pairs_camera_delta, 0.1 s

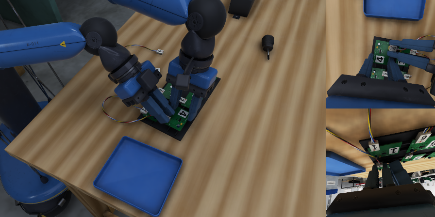R 5 14 576, 61 72 34, 51 -68 52, 14. L 48 3 592, -13 76 64, -85 -41 33, 39. Camera 506, -1 -61 -79

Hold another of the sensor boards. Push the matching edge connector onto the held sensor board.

R: position x=+7 y=+3 z=-3 rotation rx=-0.5 ry=+0.4 rz=-0.8 grip=-14 | L: position x=-6 y=+0 z=+2 rotation rx=+0.7 ry=+0.1 rz=+2.1 grip=-10
